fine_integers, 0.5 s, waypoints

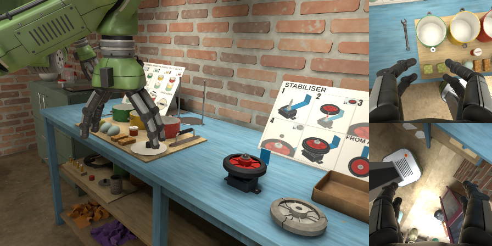R 369 -122 219, 2 4 -100, 93 -38 1, 126, tips 18 -74 147, 18 74 147, -18 74 147, -18 -74 147. L 182 619 224, 29 18 -94, 52 -86 0, 57, tips 18 36 147, 18 -36 147, -18 -36 147, -18 36 147. Base. Camera 417 -615 396, 14 94 -29, 99 -13 4
36873,-12233,21888,-25885,-17396,-665,12610,1842,-7382,14668,1842,7363,14674,-1842,7363,14674,-1842,-7364,14674,18158,61928,22372,-28966,-8032,-5090,5682,1842,3648,14674,1842,-3634,14659,-1842,-3634,14659,-1842,3586,14679,0,0,0

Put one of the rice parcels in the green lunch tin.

36799,-12420,21892,-25896,-17397,-679,12610,1842,-7381,14669,1842,7362,14674,-1842,7362,14675,-1842,-7362,14675,18078,61753,22523,-28942,-8023,-5122,5659,1842,3621,14597,1842,-3620,14684,-1842,-3620,14684,-1842,3622,14683,1549,-6271,-1443
